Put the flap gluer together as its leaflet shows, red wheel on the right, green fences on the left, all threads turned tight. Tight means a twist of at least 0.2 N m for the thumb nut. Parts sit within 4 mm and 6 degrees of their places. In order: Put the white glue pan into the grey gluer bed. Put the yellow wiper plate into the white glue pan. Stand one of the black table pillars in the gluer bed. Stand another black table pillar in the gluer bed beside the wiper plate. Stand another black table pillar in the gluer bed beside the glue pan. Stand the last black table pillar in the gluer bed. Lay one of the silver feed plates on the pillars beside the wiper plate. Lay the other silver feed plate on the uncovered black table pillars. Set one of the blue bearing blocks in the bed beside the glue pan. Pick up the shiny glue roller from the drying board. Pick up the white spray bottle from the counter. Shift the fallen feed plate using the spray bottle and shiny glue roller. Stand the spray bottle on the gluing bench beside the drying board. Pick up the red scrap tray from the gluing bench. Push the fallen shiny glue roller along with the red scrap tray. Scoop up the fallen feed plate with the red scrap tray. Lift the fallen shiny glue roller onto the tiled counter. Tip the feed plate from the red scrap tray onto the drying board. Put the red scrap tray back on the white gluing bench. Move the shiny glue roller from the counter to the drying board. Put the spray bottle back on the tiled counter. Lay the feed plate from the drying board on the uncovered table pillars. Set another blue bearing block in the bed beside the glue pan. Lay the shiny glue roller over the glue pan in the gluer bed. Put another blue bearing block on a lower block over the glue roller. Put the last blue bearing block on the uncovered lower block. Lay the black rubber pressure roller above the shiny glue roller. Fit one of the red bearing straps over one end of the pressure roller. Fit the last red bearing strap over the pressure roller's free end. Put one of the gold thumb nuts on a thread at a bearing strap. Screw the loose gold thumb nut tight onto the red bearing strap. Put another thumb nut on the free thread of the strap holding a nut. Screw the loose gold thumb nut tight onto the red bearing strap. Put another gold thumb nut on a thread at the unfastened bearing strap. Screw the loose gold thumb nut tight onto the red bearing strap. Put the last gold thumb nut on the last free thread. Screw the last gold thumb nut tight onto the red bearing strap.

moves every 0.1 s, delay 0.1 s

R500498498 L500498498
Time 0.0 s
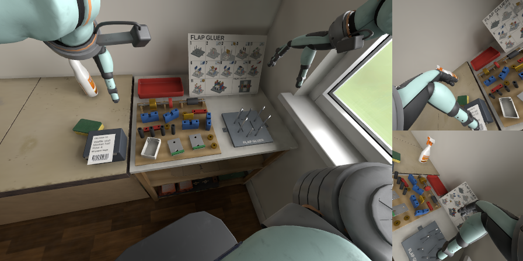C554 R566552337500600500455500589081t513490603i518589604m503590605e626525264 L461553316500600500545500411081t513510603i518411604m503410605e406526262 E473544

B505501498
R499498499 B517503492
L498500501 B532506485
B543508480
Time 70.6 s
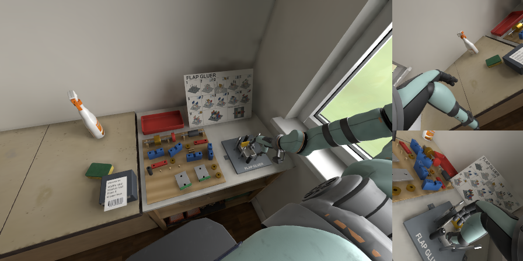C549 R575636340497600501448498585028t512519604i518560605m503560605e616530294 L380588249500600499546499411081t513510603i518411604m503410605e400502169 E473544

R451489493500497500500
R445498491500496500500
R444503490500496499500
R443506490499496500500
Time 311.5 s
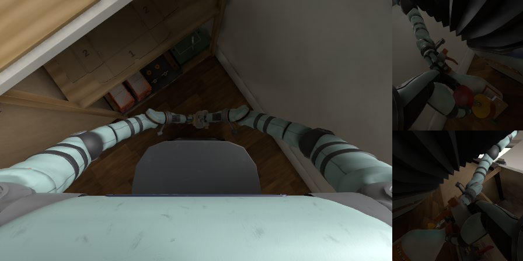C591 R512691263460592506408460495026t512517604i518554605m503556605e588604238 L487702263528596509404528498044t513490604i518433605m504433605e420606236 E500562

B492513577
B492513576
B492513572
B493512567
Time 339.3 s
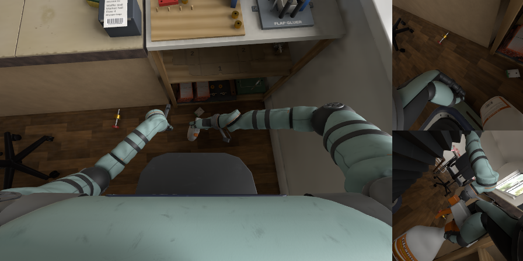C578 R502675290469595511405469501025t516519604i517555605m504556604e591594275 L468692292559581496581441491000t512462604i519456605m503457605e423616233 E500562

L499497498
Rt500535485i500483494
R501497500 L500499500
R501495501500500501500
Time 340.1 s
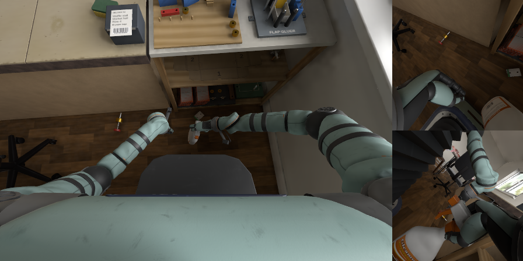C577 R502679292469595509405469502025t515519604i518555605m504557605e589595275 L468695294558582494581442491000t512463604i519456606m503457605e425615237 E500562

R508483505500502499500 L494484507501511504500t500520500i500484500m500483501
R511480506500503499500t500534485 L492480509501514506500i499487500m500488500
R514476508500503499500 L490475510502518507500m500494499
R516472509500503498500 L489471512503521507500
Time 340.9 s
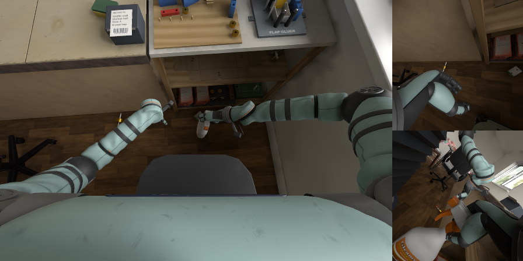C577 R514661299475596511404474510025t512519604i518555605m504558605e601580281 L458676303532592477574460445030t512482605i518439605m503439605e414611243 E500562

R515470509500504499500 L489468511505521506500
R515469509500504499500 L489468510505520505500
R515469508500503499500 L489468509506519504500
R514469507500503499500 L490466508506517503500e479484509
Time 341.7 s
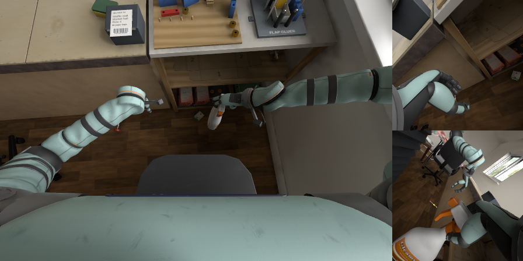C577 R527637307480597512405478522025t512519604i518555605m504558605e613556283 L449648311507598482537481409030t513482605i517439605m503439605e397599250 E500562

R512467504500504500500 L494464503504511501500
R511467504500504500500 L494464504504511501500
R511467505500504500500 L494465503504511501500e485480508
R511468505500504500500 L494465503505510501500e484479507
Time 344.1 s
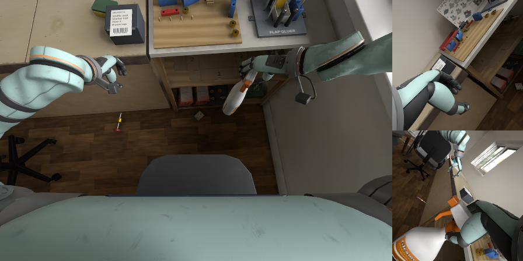C577 R541600314483597515410479539025t514519604i518556605m504558605e620517272 L441605316500600500491500400030t513482605i517439605m503439605e376572253 E500562

R500480497e497482498 L500482498e502481498
R500476497e496478498 L500478497e503478497
R500472498e495473497 L500474498e503475498
R500470499e493469497 L500472499e502473499
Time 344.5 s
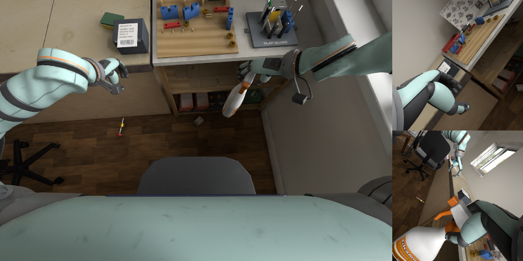C574 R541601319484597515410479539025t514519604i518556605m504558605e620519275 L441606321500600501491501400030t513482605i517439605m503439605e376573257 E500562

R500473499e494473498 L500475500e503476498
R500475499e495475498 L499478500e503478497
R500476499501500500500e495476498 L500478499e503479497
R500476498e494476499 L500478498e503480497
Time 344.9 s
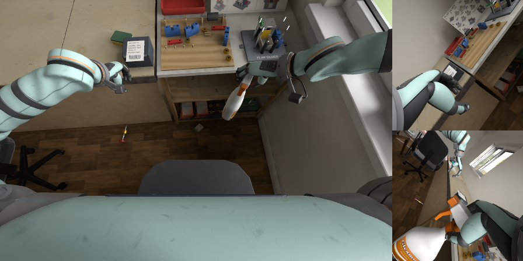C571 R542602325484597515410479539025t514519604i518556605m504558605e618519280 L441607328500600501491501400030t513482605i517439605m503439605e377573262 E500562

R499478498e494477499 L500480498e503481497
R499478498e494477500 L500480499e503481498
R500478499e494477500 L500479499e503481498
R500477499e495477499 L500479499e503480498
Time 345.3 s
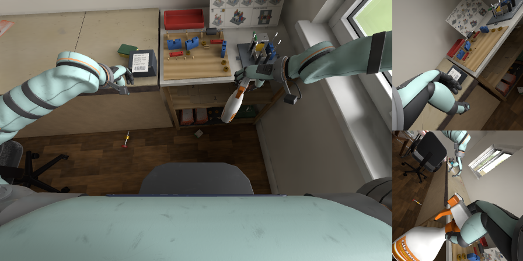C569 R541604331484597516410478539025t514519604i518556605m504558605e616520284 L441609333500600501491501400030t513482605i517439605m503439605e378574266 E500562

R500477498e495477499 L500479499e503480498
R500476498e495477498 L500478499e503479498
R500477498e496478499 L499480498e503480498
R499478498500500500500e495479499 L500480498e503481498
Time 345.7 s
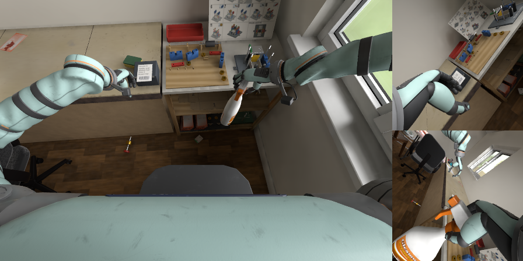C567 R542606335484597516410478539025t514519604i518556605m504558605e614521287 L441610338500600501491501400030t513482605i517439605m503439605e379575269 E500562

R499477499e495478500 L500480499e503481499
R500477499e495478499 L500480499e503480499
R500478498500500500500t502534485e496478499 L500479499e502480499
R500478499e496479499 L500480498e502480499
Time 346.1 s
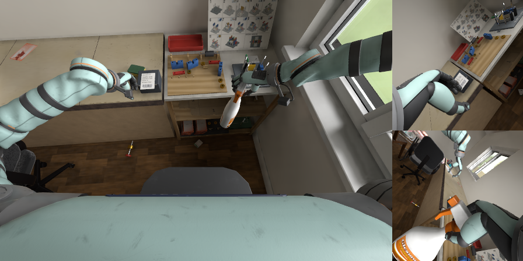C565 R541607339483597516410479539025t514519604i518556605m504558605e613521290 L442612341500600501491501400030t513482605i517439605m503439605e380576272 E500562

R500480499e496481500 L500483498e502482499
R500484498500500500500e497485501 L499486499e503485498
R500489498e498490501 L499491499e503489499
Re499498501 L500496499e502495500
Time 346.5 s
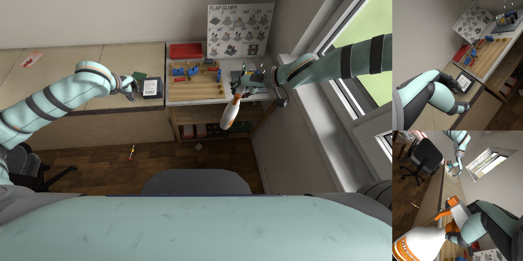C564 R542609341484597515410479539025t514519604i518555605m504558605e612522293 L441614344500600501491501400030t513482605i517439605m503439605e381576274 E500562

L500499499499500500500e501500502
hold
R500495499500500500500
hold
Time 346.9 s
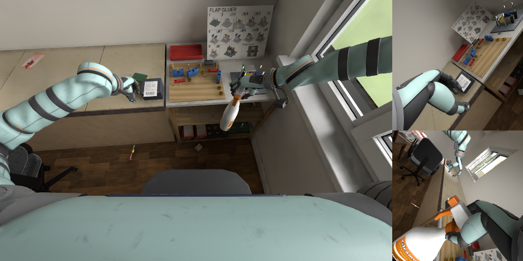C564 R542610342484597515410479539025t513519604i518555605m504558605e612523293 L441615344500600500491500400030t513482605i517439605m503439605e381576274 E500562

L500497498
B503505498
B509512494
B515520490
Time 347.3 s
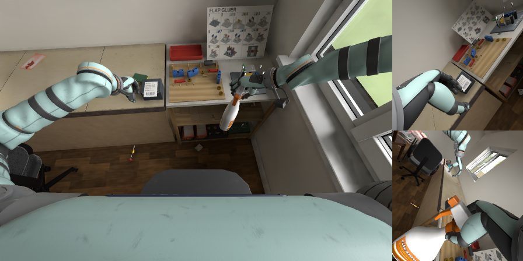C564 R541610342483597515411478539025t513519604i518555605m504558605e611523294 L441614344499600500491500400030t513482605i517439605m503439605e380575274 E500562

B521527486
B526533483
B531539481
B535544478
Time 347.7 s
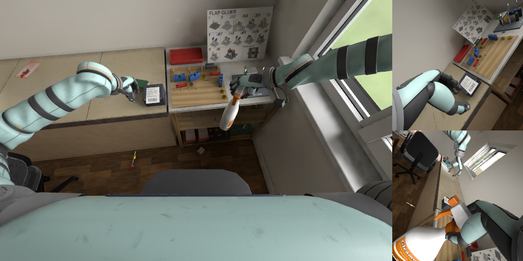C564 R541610342484598515410479539025t513519604i518555605m504558605e612522293 L441615345500600500491500400030t513482605i517439605m503439605e383575272 E500562

B537548476
B539550474
B541552473
B542553473
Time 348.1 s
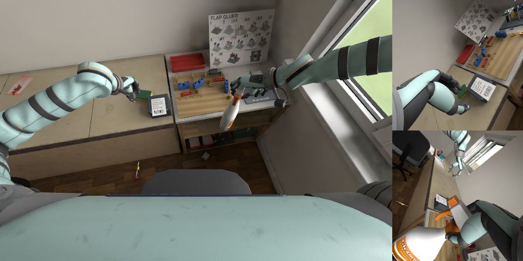C564 R542610342484598515410479539025t513519604i518555605m504558605e614522292 L442614344500600500491500400030t513482605i517439605m503439605e384575271 E500562

B541552474
B539549475
B537547476
B534543478
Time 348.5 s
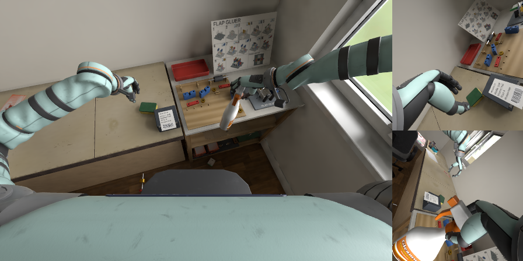C564 R542610341484598515410479539025t513519604i518555605m504558605e615522291 L442615344500600500491500400030t513482605i517439605m503439605e385575270 E500562

B530538481
B525533484
B520526487
B514518491
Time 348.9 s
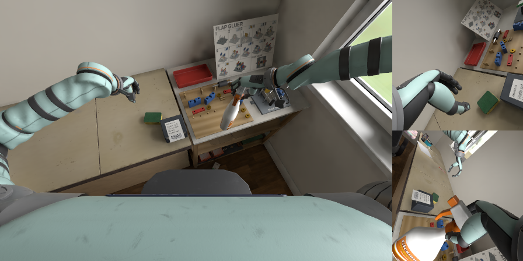C564 R542610341484598515410479539025t513519604i518555605m504558605e614522291 L442615343500600500491500400030t513482605i517439605m503439605e383575271 E500562

B508511495
hold
hold
hold
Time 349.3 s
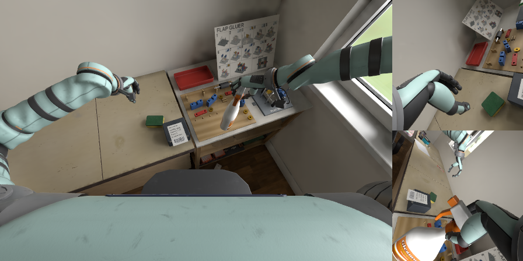C564 R542610341484598515410479539025t513519604i518555605m504558605e613522291 L442615343500600500491500400030t513482605i517439605m503439605e382575273 E500562

hold
hold
hold
hold
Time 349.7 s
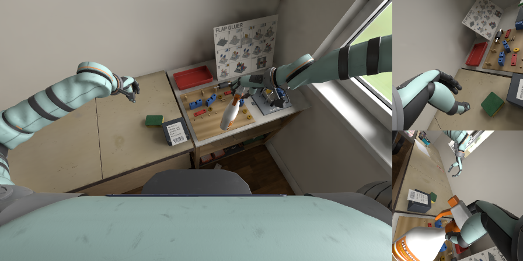C564 R541610342484598515410479539025t513519604i518555605m504558605e611522293 L441614344500600500491500400030t513482605i517439605m503439605e381575274 E500562

hold
hold
E500496
E500479
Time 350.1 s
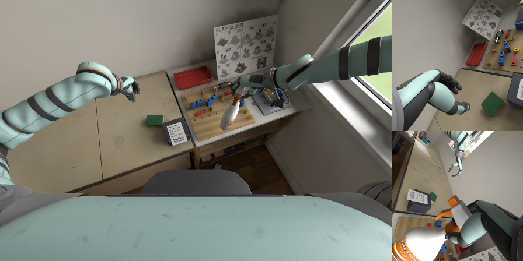C564 R542610342484598515410479539025t513519604i518555605m504558605e612522293 L441614344500600500491500400030t513482605i517439605m503439605e381575274 E500562

E500457
E500444
E500452
hold
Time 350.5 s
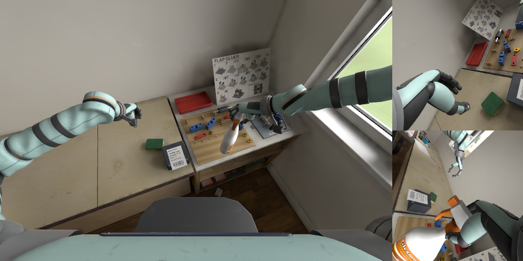C554 R542613339484598515410479539025t513519604i518555605m504558605e612525290 L442618341500600500491500400030t513482605i517439605m503439605e381578271 E500552

hold
hold
hold
hold
hold
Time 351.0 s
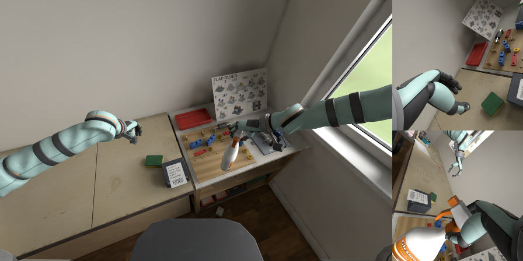C550 R542614337484598515410479539025t513519604i518555605m504558605e612527289 L442619340500600500491500400030t513482605i517439605m503439605e381580270 E500548

R500497499
R502499501
R504501503
R507505506
R509508509
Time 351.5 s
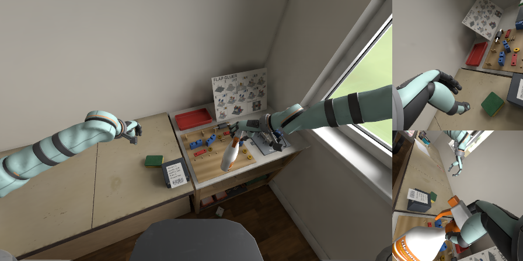C550 R543615339484598515410479539025t513519604i518556605m504558605e611528289 L442619340500600500491500400030t513482605i517439605m503439605e381580270 E500548

R511511512
R513513513
R513513513
R512512513t502534486i499482493m500487495
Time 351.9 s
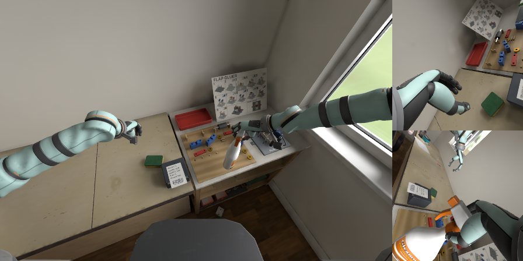C550 R547622344483598515410479539025t513519604i518555605m504558605e610532292 L442619340500600500491500400030t513482605i517439605m503439605e381580270 E500548

R511512512
R510511510
R506509506
R503508502
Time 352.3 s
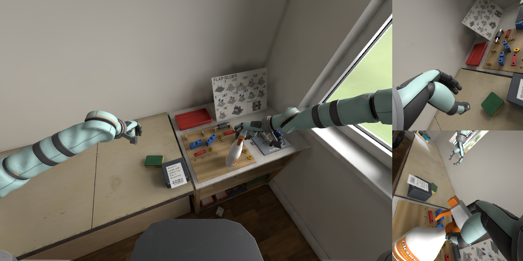C550 R552629350483598515410479539025t513519604i517555605m503558605e608537295 L442619340500600500491500400030t513482605i517439605m503439605e381580270 E500548

R501505499
R500502498
hold
hold
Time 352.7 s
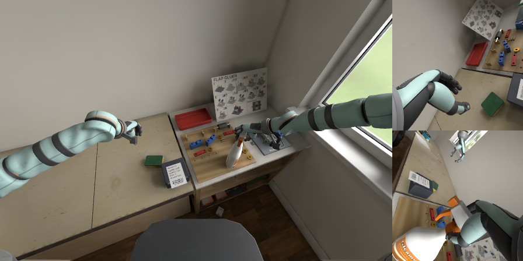C550 R553633351483598515410479539025t513519604i517555605m503558605e607541295 L442619340500600500491500400030t513482605i517439605m503439605e381580270 E500548

hold
R500497499
R500500499t501526491i500487495m500490496
Rt500509498i500495499m500496499
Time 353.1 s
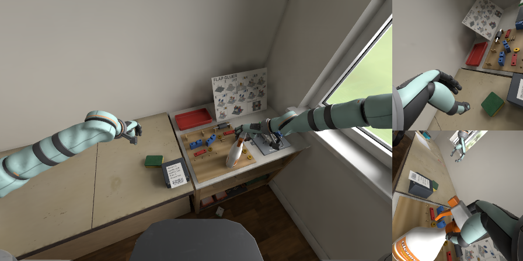C550 R553633351484598515410479539025t513519604i517555605m503558605e607541295 L442619340500600500491500400030t513482605i517439605m503439605e381580270 E500548

R500499498t500499500i500501500m500501500
Rt500499500
Rt500499500i499502500m500502500
Rt500498500i499502500m500502500
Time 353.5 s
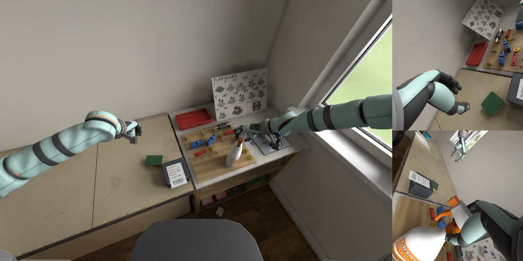C550 R553634351484597515410479539029t513517604i518557605m503560605e608542296 L442619340500600500491500400030t513482605i517439605m503439605e381580270 E500548

Rt500495500i500506500m500506500
Rt500491500i500512500m500511500
Rt500488500i501519499m500515500
Rt500488500i501521498m500513500
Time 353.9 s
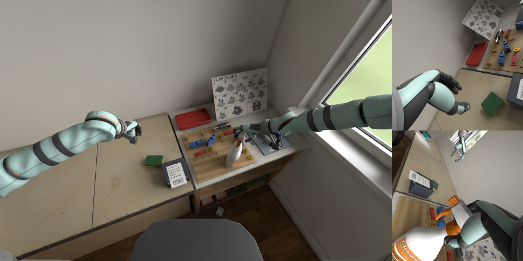C550 R553634351484598515410479539044t512511604i517566605m503568605e608542296 L442619340500600500491500400030t513482605i517439605m503439605e381580270 E500548

Ri501518498m500507500
Ri500505500
Ri500496501
R500498499i500493501
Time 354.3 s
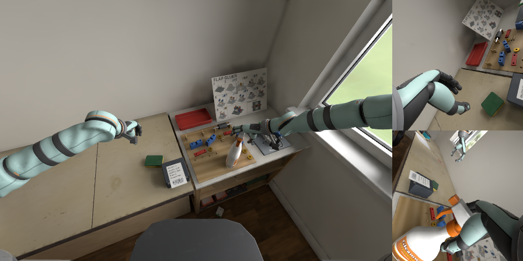C550 R553634351484597515410479539067t512501604i518584604m503577605e608542296 L442619340500600500491500400030t513482605i517439605m503439605e381580270 E500548

Ri500495501
hold
Rt500501500
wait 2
R500491499
R500484499
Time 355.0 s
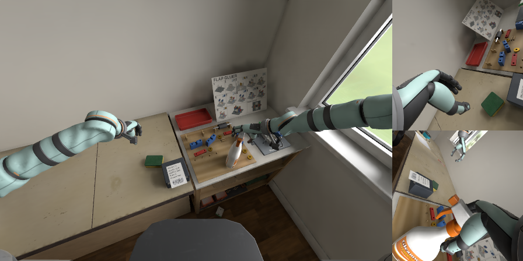C550 R553634351484597515410479539064t512501604i518578605m503577605e608542296 L442619340500600500491500400030t513482605i517439605m503439605e381580270 E500548

R500479498
R500475498
R500474499
R500474499
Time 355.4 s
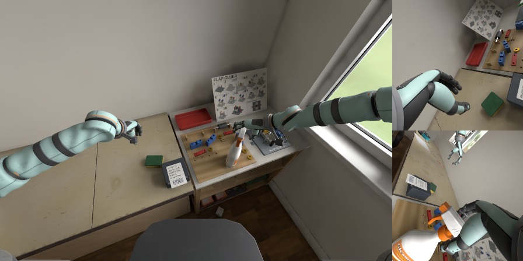C550 R553625351484597515410479539064t512501604i518578605m503577605e608535294 L442619340500600500491500400030t513482605i517439605m503439605e381580270 E500548

R500474499
R500475499
R500478499
R500482499
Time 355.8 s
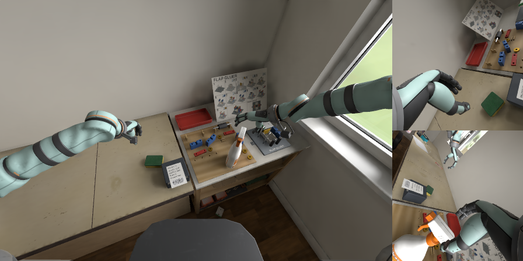C550 R553614351484597515411479539064t512501604i518578605m503577605e608525292 L442619340500600500491500400030t513482605i517439605m503439605e381580270 E500548

R500490499
R500496499
hold
hold
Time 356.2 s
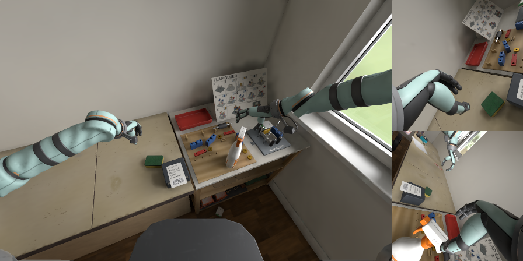C550 R553610351484597515410479539064t512501604i518578605m503577605e607522291 L442619340500600500491500400030t513482605i517439605m503439605e381580270 E500548

hold
hold
Re502504500
Re508510497
Re512515495
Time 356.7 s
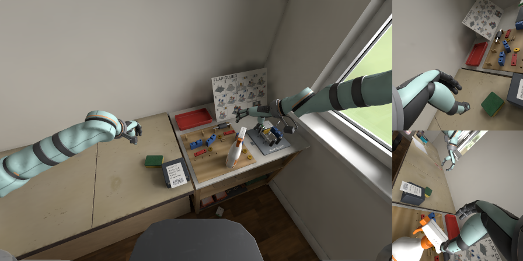C550 R553610351484598515410479539064t512501604i518578605m503577605e608522291 L442619340500600500491500400030t513482605i517439605m503439605e381580270 E500548

Re513517494
Re512516494
Re511516494
Re510516494
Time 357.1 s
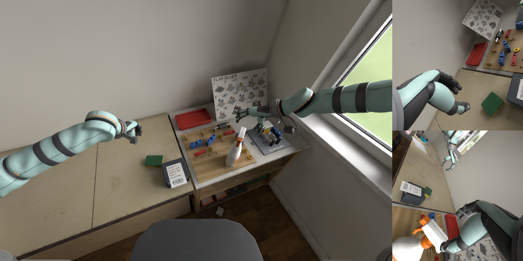C550 R553610351484598515410479539064t512501604i518578605m503577605e613529288 L442619340500600500491500400030t513482605i517439605m503439605e381580270 E500548

Re511519493
Re510520494
Re509521494 Le501499501
Re509524493 Le501501501
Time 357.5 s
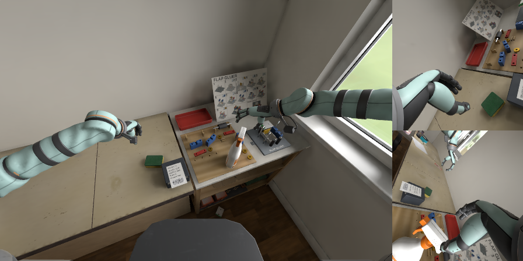C550 R553610351484598515410479539064t512501604i518578605m503577605e618536285 L442619340500600500491500400030t513482605i517439605m503439605e381580270 E500548

Re508527493
Re506527494
Re506529492
Re503532494
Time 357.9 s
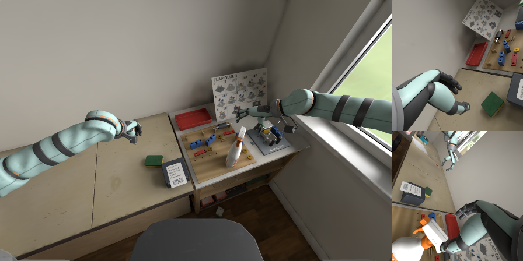C550 R553610351484598515410479539064t512501604i518578605m503577605e621547282 L442619340500600500491500400030t513482605i517439605m503439605e381580270 E500548

Re502533493
R503497496500502500500e503522491 L500496501500498500500
R508495493499505499500e506506489 L500494504500496500500
R515492487498508498500 L500491507500494500500
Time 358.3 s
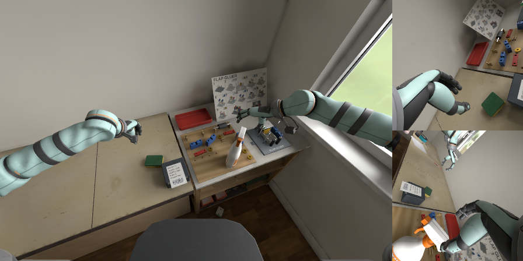C550 R554610350484598514411480542064t512501604i518578605m503577605e623559278 L442618341500600500493500400030t513482605i517439605m503439605e382580271 E500548

R521491481497511498500 L500489508500493500500
R526489477497515498500 L500487510501491500500
R529489475496517498500 L501484513501489500500
R530489473495518498500 L501482515500487500500
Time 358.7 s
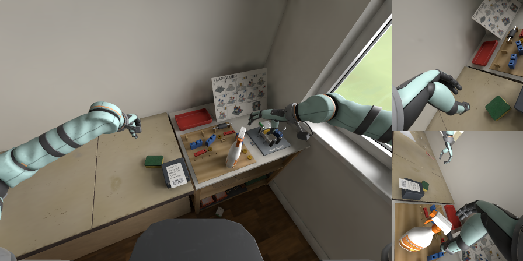C550 R565606342490599513421485559064t512501604i518578605m503577605e629552268 L442614346500600500506500400030t513482605i517439605m503439605e384579275 E500548

R529490472495518498500 L500481517500486500500
R521493478496514499500e506483475 L500485513500489500500
R510496486497509500500e505503483 L500490507501493500500
R504498490498505500500e506527486 L499493505501495500500
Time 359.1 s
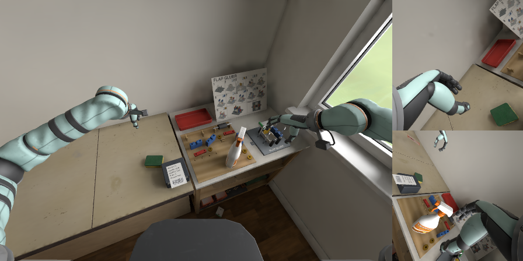C550 R576603332495600508437490577064t512501604i518578605m503577605e633541255 L442607352500600500523500403030t513482605i517439605m503439605e389577283 E500548

R507497490498506499500e505541482 L499493505500496500500
R510497489499508499500e503539481 L500494504500496501500
R510496490499507500500e501528484 L501492504500496501500
R510497488499507500500e499529484 L500492504500495500500
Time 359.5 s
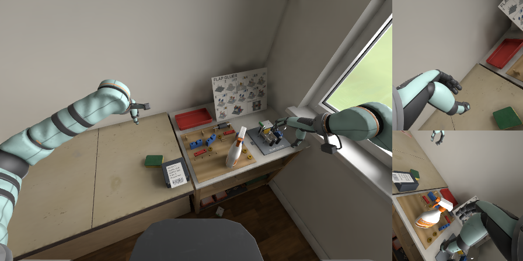C550 R579602328496600506445493583064t512501604i518578605m503577605e636554246 L442604355500600500530500405030t513482605i517439605m503439605e391576286 E500548

R514498479498513499500e495548475 L499490508501492500500
R520497470497520498500e489557468 L499486512501490500500
R521498469497521498500e486549469 L500486511500491500500
R518498472497519498500e487534476 L500487509500492500500
